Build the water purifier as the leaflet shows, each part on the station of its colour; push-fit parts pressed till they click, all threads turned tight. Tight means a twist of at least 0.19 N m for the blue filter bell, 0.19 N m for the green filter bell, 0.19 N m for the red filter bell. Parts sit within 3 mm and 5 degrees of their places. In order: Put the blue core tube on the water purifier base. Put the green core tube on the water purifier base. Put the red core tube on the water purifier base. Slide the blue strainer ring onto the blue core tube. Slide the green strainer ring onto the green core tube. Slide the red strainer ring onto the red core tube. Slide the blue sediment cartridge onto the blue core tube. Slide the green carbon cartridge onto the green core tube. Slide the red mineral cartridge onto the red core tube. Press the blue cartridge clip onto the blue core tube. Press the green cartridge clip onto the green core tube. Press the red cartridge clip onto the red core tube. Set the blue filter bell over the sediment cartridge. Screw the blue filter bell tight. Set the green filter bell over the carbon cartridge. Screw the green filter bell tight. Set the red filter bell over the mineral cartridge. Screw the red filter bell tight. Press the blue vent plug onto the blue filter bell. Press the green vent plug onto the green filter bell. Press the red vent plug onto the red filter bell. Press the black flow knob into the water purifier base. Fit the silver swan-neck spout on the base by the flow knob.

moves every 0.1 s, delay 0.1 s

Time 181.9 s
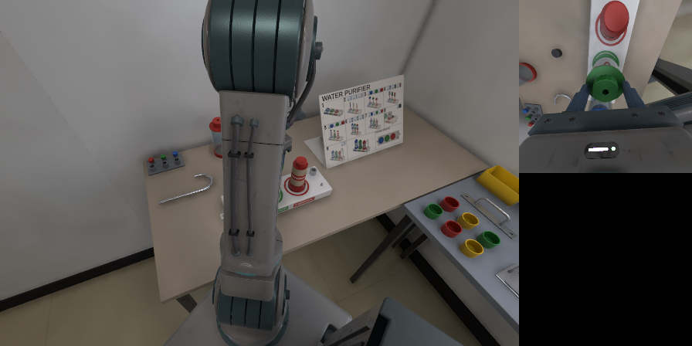C549 R509639381499600501558501419048e500526312 E448549

hold
R500500500500504500500
R500500500500524500494
R500500500500545500500
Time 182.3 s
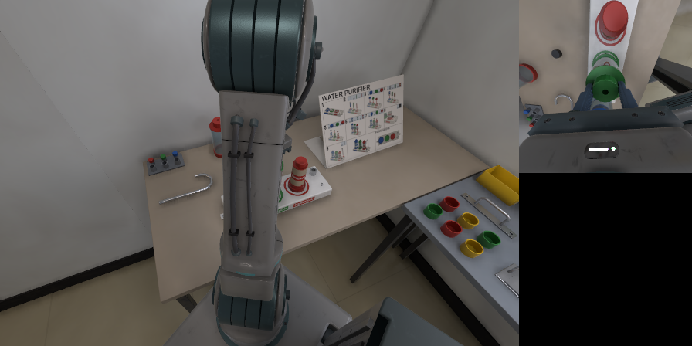C549 R509639381499600501554501416045e500526312 E448549

R500500500500556500500
R500500500500558500500
R500500500500559500500
R500500500500559500500
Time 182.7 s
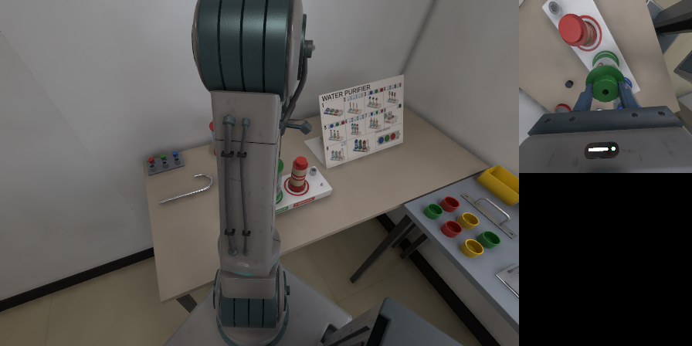C549 R509640381500600501480501402045e498526312 E448549

R500500500500559501500
R500500500500559501500
R500500499500559501500
R500500499500559501500
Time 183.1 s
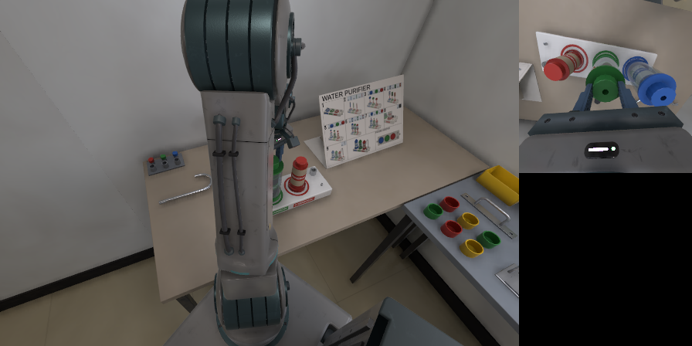C549 R509640381500600501414501449045e495526313 E448549

R500500499500559501500
R499500499500559501500
R499500499500560501500
R499500499500560501500
